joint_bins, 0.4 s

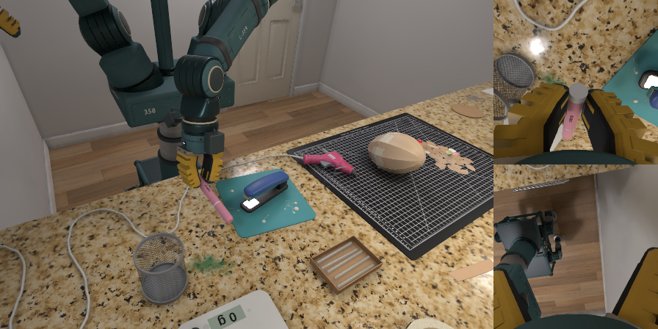R joints 18 -6 -7 107 -20 71 -20, 363 -432 361, 0 0 -100, 0 -100 0, 87. L joints -13 63 27 77 -55 52 -108, 620 -137 133, 21 -13 -97, -16 97 -16, 14. Torso joints 191. Camera 1050 -309 520, -67 43 -61, 51 86 5

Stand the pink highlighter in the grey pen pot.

128 128 128 128 128 128 128 254 134 138 147 90 165 149 132 30 128
